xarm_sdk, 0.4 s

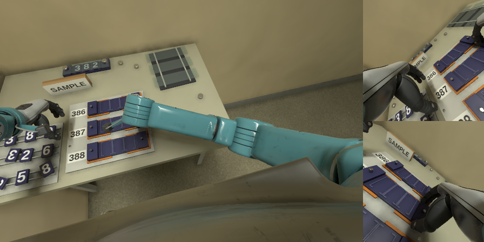R 466 64 28, 1 10 -100, 100 0 1, 52, tips 15 12 124, 21 79 125, 4 79 124. L 455 293 98, 0 0 -100, -100 0 0, 66, tips 15 -6 124, 21 -87 126, 4 -87 125. Base. Camera 133 -16 556, 46 -12 -88, -25 -97 0
right.set_servo_cartesian([466.0, 63.9, 27.8, 179.6, -5.7, 90.2])
right.set_gripper_position(460)
right.move_thumb(15.1, 12.0, 124.4)
right.move_index(20.8, 78.6, 125.3)
right.move_middle(3.7, 79.1, 124.4)
left.set_servo_cartesian([454.8, 293.0, 98.5, -179.8, 0.1, -90.0])
left.set_gripper_position(583)
left.move_thumb(14.9, -6.1, 124.4)
left.move_index(21.2, -86.9, 125.6)
left.move_middle(4.4, -87.0, 125.1)
base.move(0.0, 0.0, 0.0)

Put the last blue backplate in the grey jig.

right.set_servo_cartesian([466.1, 63.4, 26.7, 179.9, -5.8, 90.2])
right.set_gripper_position(326)
right.move_thumb(17.1, 44.8, 117.4)
right.move_index(20.8, 59.7, 121.5)
right.move_middle(3.9, 69.2, 122.9)
left.set_servo_cartesian([454.9, 292.9, 98.5, -179.9, 0.1, -90.0])
left.set_gripper_position(621)
left.move_thumb(14.8, 12.0, 123.6)
left.move_index(15.4, -105.5, 123.9)
left.move_middle(6.0, -43.6, 78.6)
